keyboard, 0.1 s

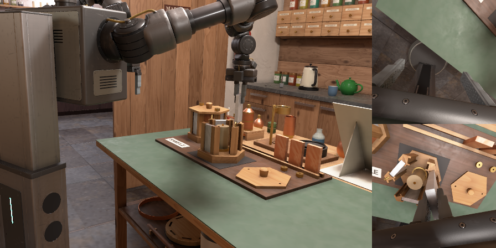R 214 197 1269, 0 100 0, 89 0 -45, 14. L -232 176 1302, 0 100 0, 85 0 -52, 110. Base. Camera 1252, 1 23 97, 100 -3 0

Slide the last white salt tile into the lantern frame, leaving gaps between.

R> f3 x14
